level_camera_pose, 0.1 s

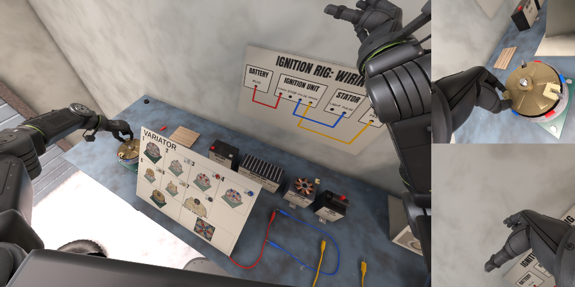R 239 85 386, -51 -17 84, 86 -4 51, 81, tips 13 -10 103, 18 89 104, 3 90 105, -11 90 102, -24 88 86. L -386 578 482, 1 100 2, -87 2 -50, 8, tips 13 -24 104, 13 -51 105, 6 -37 52, -8 -36 47, -19 -35 43. Base. Camera 672, 0 78 62, 100 0 0
R560521346449483584586496551081t500500500i500500500m500500500r500500500l500500500 L404645370501600502413502450008t500500500i500500500m500500500r500500500l500500500 B500500500

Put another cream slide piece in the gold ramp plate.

L404645371501600502413502450000t500494499i501506499
